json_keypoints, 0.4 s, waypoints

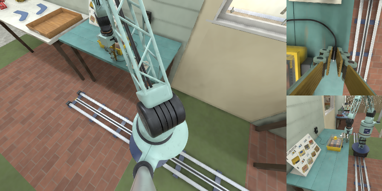R 650 -411 28, 0 0 -100, 6 100 0, 12. Base. Camera 13 152 735, 24 -43 -87, -87 -50 0
{"arm": {"points": [650.3, -410.8, 147.5, 649.4, -427.2, 27.6, 651.3, -394.9, 27.5]}, "base": [0.0, 0.0, 0.000]}

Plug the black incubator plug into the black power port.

{"arm": {"points": [658.6, -412.9, 161.5, 654.3, -425.8, 41.5, 662.5, -399.2, 41.6]}}
